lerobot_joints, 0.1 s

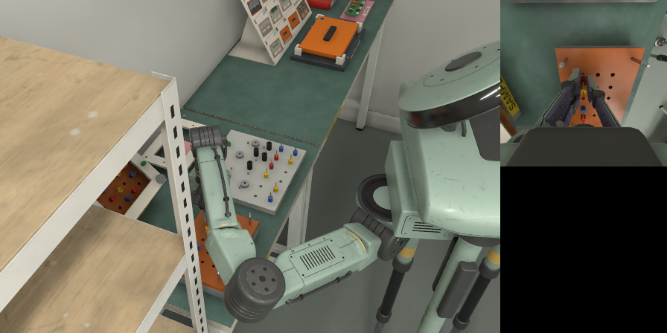R joints -47 102 74 118 -108 -98 35, 621 -100 67, 0 0 -100, -94 33 0, 10. Torso joints 569. Base. Camera 451 755 1094, 6 -71 -71, -100 -8 0
{"j1.pos": -46.8, "j2.pos": 101.9, "j3.pos": 74.5, "j4.pos": 117.8, "j5.pos": -108.1, "j6.pos": -97.7, "j7.pos": 35.2, "grip.pos": 8, "t1.pos": 569.1, "forward.pos": 0.0, "left.pos": 0.0, "turn_left.pos": 0.0}

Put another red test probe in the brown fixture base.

{"j1.pos": -46.8, "j2.pos": 101.7, "j3.pos": 74.6, "j4.pos": 117.9, "j5.pos": -107.9, "j6.pos": -97.6, "j7.pos": 35.2, "grip.pos": 0, "t1.pos": 569.1, "forward.pos": -0.1, "left.pos": 0.1, "turn_left.pos": 0.0}
